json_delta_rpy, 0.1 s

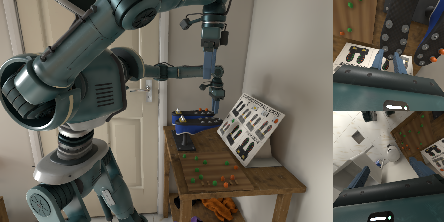R 413 52 487, 0 0 -100, 0 100 0, 110. L 413 546 212, 1 0 -100, -39 92 0, 28. Base. Camera 475 -613 583, -26 91 -32, 96 28 2

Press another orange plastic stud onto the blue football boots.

{"left": {"position": {"x": 12.7, "y": -19.9, "z": -6.1}}}
